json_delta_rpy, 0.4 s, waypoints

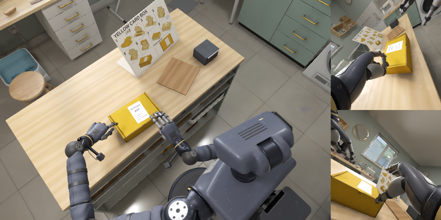R 443 30 1027, 85 -4 -53, 53 -2 85, 94, tips 15 -7 124, 21 101 126, 4 101 125, -12 101 122, -27 100 104. L 573 235 994, 9 -23 -97, -37 90 -24, 0, tips 32 -78 95, 29 -110 121, 5 -40 64, -10 -38 59, -22 -37 55. Base. Camera 100 260 2025, 34 -28 -90, -66 -75 -1

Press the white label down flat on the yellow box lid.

{"right": {"position": {"x": -0.5, "y": 0.5, "z": 0.2}, "thumb": {"thumb_x": 0.1, "thumb_y": 0.5, "thumb_z": 0.0}, "index": {"index_x": 0.0, "index_y": 0.0, "index_z": 0.4}, "middle": {"middle_x": 0.1, "middle_y": -0.5, "middle_z": -0.1}, "ring": {"ring_x": 0.0, "ring_y": 0.2, "ring_z": 0.0}, "little": {"little_x": 0.1, "little_y": -0.4, "little_z": 0.2}}, "left": {"position": {"x": 34.1, "y": -100.6, "z": -25.6}, "rotation": {"roll": 0.9, "pitch": 0.0, "yaw": -4.0}, "thumb": {"thumb_x": -0.1, "thumb_y": 0.0, "thumb_z": -0.1}, "index": {"index_x": -0.1, "index_y": -0.1, "index_z": 0.5}, "middle": {"middle_x": 0.0, "middle_y": 0.9, "middle_z": -0.1}, "ring": {"ring_x": -0.1, "ring_y": -0.1, "ring_z": 0.0}, "little": {"little_x": 0.6, "little_y": -0.7, "little_z": 0.3}}}
